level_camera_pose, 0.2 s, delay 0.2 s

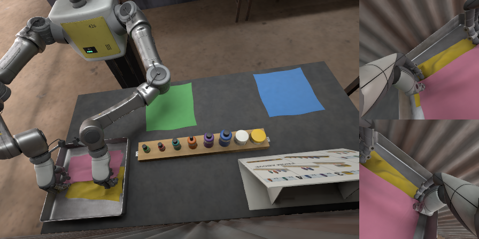R -580 725 138, 0 100 0, 7 0 -100, 11, tips 16 37 134, 25 64 135, 6 64 135, -12 65 131. L -384 724 152, 0 100 0, -7 0 100, 11, tips 16 -37 134, 25 -64 135, 6 -64 135, -11 -65 131. Base. Camera 759, -11 86 49, 99 12 0
R355681285500600500507500400011t500500500i500500500m500500500r500500500 L404681288500600500493500600011t500500500i500500500m500500500r500500500 B500500500

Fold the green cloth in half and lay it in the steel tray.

R355681283500600500507500400023t499493500i500508500m500508500r500507500 L404681287500600500493500600023t499508500i500492500m500493500r500493500
